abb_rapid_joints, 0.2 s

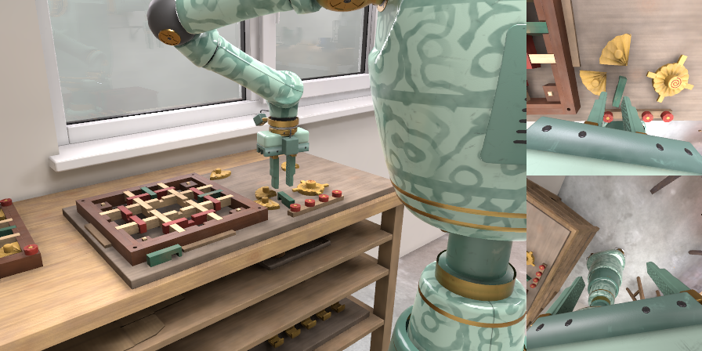R joints 98 47 -93 130 -122 107 -131, 346 -167 304, 0 0 -100, 0 -100 0, 110. L joints 64 71 -104 121 76 -72 -73, 297 329 76, 1 1 -100, 44 -90 0, 27. Torso joints 406. Base. Camera -698 349 438, 94 2 -33, 2 -100 -1
T_ROB_R: MoveAbsJ [97.7,46.5,-92.7,129.5,-122.5,107.5,-131.3], vmax, fine, tool0;
T_ROB_R: g_MoveTo 110.0;
T_ROB_L: MoveAbsJ [64.2,71.3,-103.7,121.4,76.0,-72.1,-73.5], vmax, fine, tool0;
T_ROB_L: g_MoveTo 26.7;
Set_torso [406.3];
Set_base [0.0,0.0,0.0];

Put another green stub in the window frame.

T_ROB_L: MoveAbsJ [63.0,68.8,-103.9,120.6,74.5,-71.8,-71.6], vmax, fine, tool0;
